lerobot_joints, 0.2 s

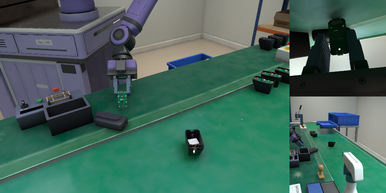R joints 0 76 -47 122 -10 -32 78, 609 -504 50, 17 -67 -72, 97 25 0, 29. Camera 878 -1100 413, -26 82 -51, 96 28 -5
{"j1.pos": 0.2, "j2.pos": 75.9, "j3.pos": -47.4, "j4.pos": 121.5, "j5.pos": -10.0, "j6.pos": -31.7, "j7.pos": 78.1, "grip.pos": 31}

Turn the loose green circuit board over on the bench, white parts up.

{"j1.pos": 2.1, "j2.pos": 73.0, "j3.pos": -45.1, "j4.pos": 122.3, "j5.pos": -13.6, "j6.pos": -30.6, "j7.pos": 78.1, "grip.pos": 24}
